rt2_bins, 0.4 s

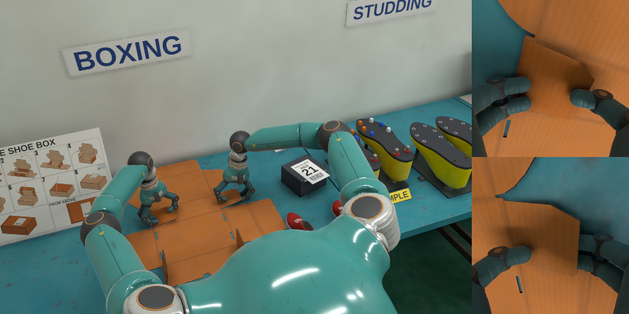R 600 -145 6, 3 18 -98, -14 -97 -18, 38, tips 0 -28 130, 12 27 131, -12 27 131. L 641 90 8, -2 -13 -99, 14 -98 12, 39, tips 0 29 129, 12 -28 131, -12 -27 131. Base. Camera -354 250 949, 74 -32 -59, -44 -90 -6

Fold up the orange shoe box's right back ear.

0 131 151 162 161 124 128 178 128 128 128 128 128 128 128 128 128 128 128 128 128 128 128 163 128 128 128 128 128 128 128 128 128 128 128 128
